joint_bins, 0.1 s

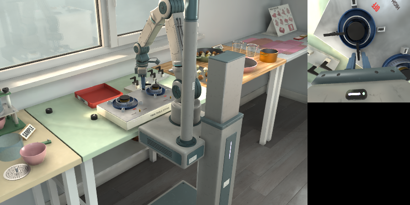R joints 12 14 4 126 -3 40 -50, 435 -57 100, -1 -2 -100, -70 71 0, 18. Torso joints 481. Base. Camera -801 1013 795, 66 -61 -44, -69 -73 -1

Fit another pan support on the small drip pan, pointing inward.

128 124 128 126 129 134 127 41 128 128 128 128
